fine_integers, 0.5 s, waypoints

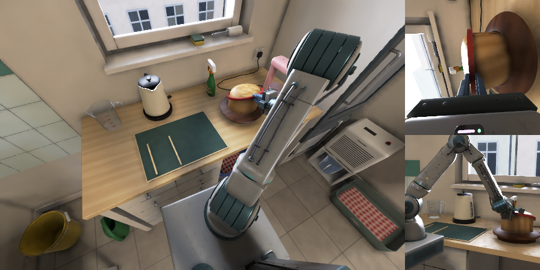R 483 -373 173, 93 6 -36, -36 -2 -93, 12. Base. Head -22 53. Camera -8 123 696, 56 -23 -80, -37 -93 0
48292,-37347,17302,-15073,14216,-9741,1220,0,0,0,-3837,9244

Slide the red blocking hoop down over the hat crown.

46932,-37537,12674,-12838,12064,-11313,0,2,-1,0,-3847,9249
